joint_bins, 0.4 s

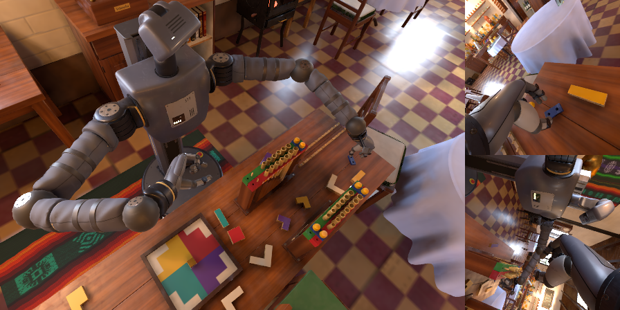R joints 99 62 -75 104 -18 75 46, 419 -122 1120, 31 84 -44, -93 35 2, 14, tips 15 27 124, 15 67 125, 6 43 74, -10 40 66, -21 39 60. L joints 95 55 -113 58 68 -57 69, 651 575 814, 0 0 -100, -59 -81 0, 36, tips 15 -21 125, 24 -72 126, 6 -72 126, -10 -40 66, -22 -39 59. Torso joints 569. Base. Camera 685 -312 1730, -36 40 -84, 65 75 8

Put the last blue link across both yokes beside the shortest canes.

128 128 128 128 128 128 128 37 128 128 128 128 128 128 128 128 128 128 128 128 128 128 128 119 122 118 120 131 142 136 67 128 124 128 128 133 128 128 133 128 128 128 128 128 128 128 128 128 128 128
